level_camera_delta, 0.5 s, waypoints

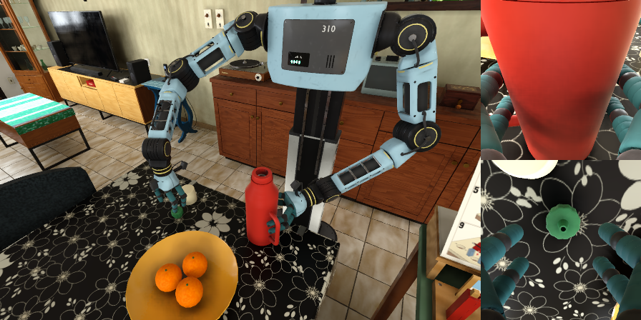R -268 596 613, 0 100 0, 76 0 -65, 67, tips 18 -41 130, 19 42 131, -19 41 131, -19 -41 131. L 56 584 528, -94 18 -28, -29 0 96, 89, tips 19 52 131, 19 -53 132, -19 -53 132, -19 52 132. Base. Camera 677, -2 57 82, 100 4 0

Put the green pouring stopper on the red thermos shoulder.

R508548503500500500499t500500500i500500500m500500500 L500500500500500501485t500467499i500548494m500548494r500453494 B500500500
